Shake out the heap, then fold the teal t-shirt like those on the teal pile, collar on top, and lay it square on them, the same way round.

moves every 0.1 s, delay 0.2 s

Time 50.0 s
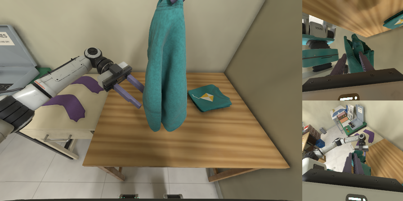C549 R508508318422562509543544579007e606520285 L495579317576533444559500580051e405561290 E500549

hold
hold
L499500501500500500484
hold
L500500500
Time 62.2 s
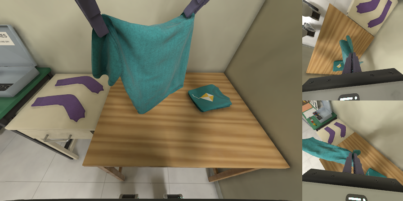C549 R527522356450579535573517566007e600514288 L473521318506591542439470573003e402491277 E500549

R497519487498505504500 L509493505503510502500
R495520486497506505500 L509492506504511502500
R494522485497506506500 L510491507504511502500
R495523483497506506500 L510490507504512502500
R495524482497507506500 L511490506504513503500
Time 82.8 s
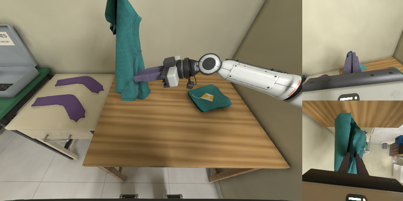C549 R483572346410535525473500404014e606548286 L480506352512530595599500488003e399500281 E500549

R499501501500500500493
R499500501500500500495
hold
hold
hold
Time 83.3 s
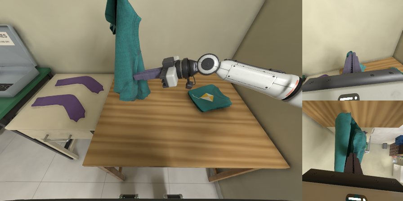C549 R483572346410535525473500404002e606548286 L480506352512530595599500488003e399500281 E500549

hold
hold
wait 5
R505498500502499497500 L499500498500497497500
R510495500503497495500 L498500495500493495500
R513493501504496494500 L498499493499490494500
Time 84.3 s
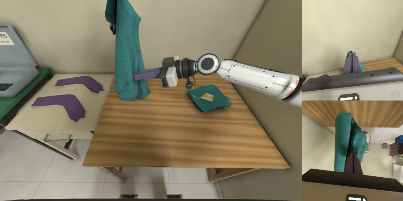C549 R484571346410536525474501404002e606548286 L480507352511530595599498490003e399500282 E500549

R513493502504496494500 L498500493499489493500
R513493501504496493500 L498500493499489492500
R513492501504496493500 L497500492499489492500
R513491502505496493500 L498501491499488492500
R514492502505496493500 L498501491499488492500e517490502
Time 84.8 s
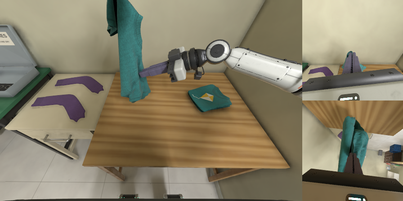C549 R491567347414546521483512402002e608543286 L479507348495532595598483511003e407497284 E500549

R514491502505495492500 L498501492499488491500e517486498
R514491502505495492500 L497501491499487491500e517483495
R514490503506495492500 L497502490499486491500e518482494
R514490503506495491500 L497502490499486491500e518482493
R514489503505495491500 L498502490499486490500e517483492
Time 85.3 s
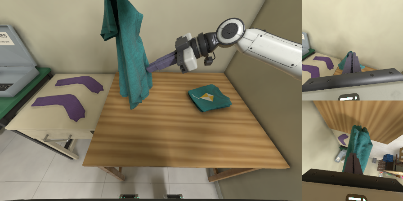C549 R499562348419556519494524403002e609538286 L477508343477536591588467535003e417489283 E500549

R513489503506495491500 L497502490498486490500e517484491
R512488503506495491500 L498502489498486490500e517485491
R512488503506495491500 L498502489499485490500e517485490
R511488503506494491500 L498503489499485490500e516486490
R510488503506494491500 L498503489498485489500e515487490
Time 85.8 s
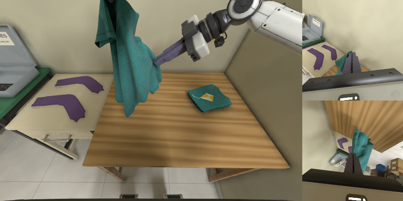C549 R505556349427566518507533406002e607530287 L476509338463543582570455555003e426480278 E500549

R509487504506495491500 L498503490498485489500e514486487
R509487504506495491500 L498503490499485490500e514485484
R508487504506495491500 L499504489499486490500e514485482
R508486504506494490500 L499504488499486489500e514486482
R507486504506494490500 L499504489499485489500e514489485
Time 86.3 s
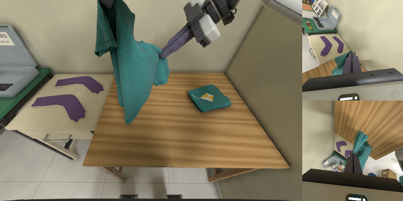C549 R511550351438576519523541412002e603523288 L475511332451553569542445572003e434473271 E500549

R507486505506495491500 L500504489498485489500e513492488
R507486505506495491500 L501504490498485489500e513494489
R507485505506495491500 L501504490499486490500e511495490
R506485505506495491500 L501505489499486490500e509497496
R506486505506495491500 L502505489499486490500e506500501
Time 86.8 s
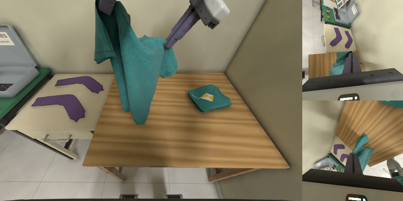C549 R514541354449583522539545420002e597514290 L475513326446566553508442581003e441468264 E500549

R505486506506495491500 L502505491499486490500e504502503
R505485505506495492500 L503505491498486490500
R505485505506495492500 L503505491498487491500
R504486505505495492500 L503505491499487491500
R504486505505495492500 L503505491499487491500
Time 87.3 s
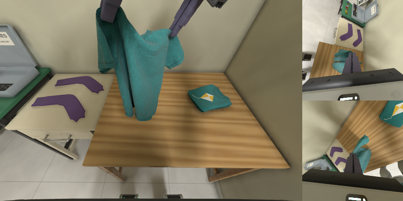C549 R518533357462588528555546430002e591507290 L477516320448578535473446580003e444469265 E500549

R504486505505495492500 L503505492499488491500
R503486505505496493500 L503505493499488492500
R503487505505496493500 L503505493499489492500
R503487505505496493500 L503504493499489492500e498499499
R502488504504496494500 L503504493499490492500
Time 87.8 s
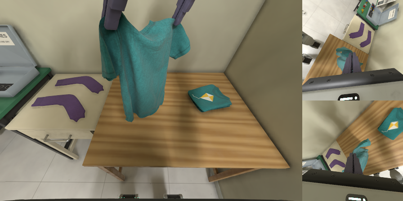C549 R519526359471590532566543439002e585501290 L478518316454585524450453573003e443470267 E500549

R501488504504497494500 L504504494499491493500
R501490504504497495500 L503504495499492494500
R501494503502498497500 L502502497500495497500
L501500499500498499500
hold
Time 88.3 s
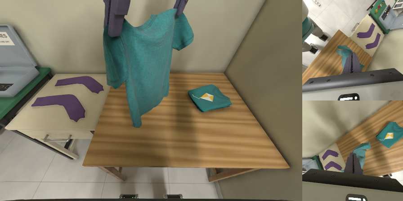C549 R520520362478590537574540445002e580497290 L480520313461590516434460564003e441470267 E500549

hold
hold
hold
hold
hold
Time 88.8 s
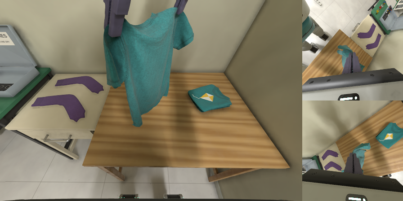C549 R520520362478590537573540445002e580497290 L480520313461591516434460564003e441470267 E500549

hold
hold
hold
hold
hold
hold
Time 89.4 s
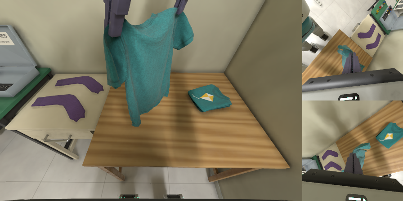C549 R520520362478590536573540445002e580497290 L480520313461591516434460564003e441470267 E500549

hold
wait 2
R500505505503499503500e511503498 L499505504503501503500
R502507509506498506500 L500507506506501507500
R510497502507498508500 L507497499507501508500
R512492496506498507500 L509492493506501507500
